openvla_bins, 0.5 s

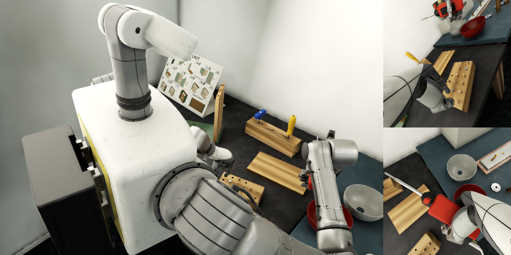R 399 178 1062, -57 27 78, 74 58 33, 0, tips 17 39 130, 23 57 131, 6 49 130, -11 57 129. L 124 191 1202, 0 78 63, -96 17 -22, 5, tips 16 -35 134, 17 -66 135, 7 -47 81, -11 -43 72. Base. Camera 1736, 0 -79 -61

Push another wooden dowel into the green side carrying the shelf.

128 128 128 128 128 128 0 128 128 128 128 128 128 128 127 127 128 128 128 126 131 128 125 128 128 13 128 128 128 128 128 128 128 128 128 128 128 128 128 128 128
